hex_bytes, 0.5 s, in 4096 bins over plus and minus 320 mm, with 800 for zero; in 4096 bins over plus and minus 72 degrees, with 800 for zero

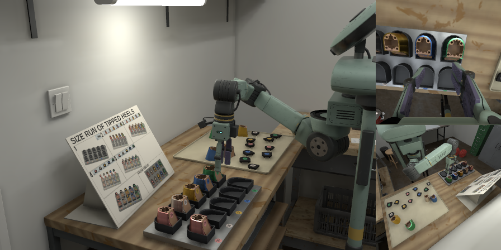R 100 483 1170, -6 100 1, 37 1 93, 60. Base. Camera 1451, -1 29 96, 100 2 0

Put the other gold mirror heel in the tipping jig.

85DB918068048357AA7F4800800800
